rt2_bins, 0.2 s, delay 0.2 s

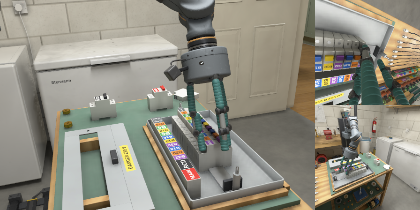R 689 -277 91, 0 -43 -90, 86 -46 22, 52. Base. Camera 436 -789 428, 22 89 -40, 97 -26 -5

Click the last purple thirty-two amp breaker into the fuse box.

0 128 129 138 127 127 128 124 128 128 128
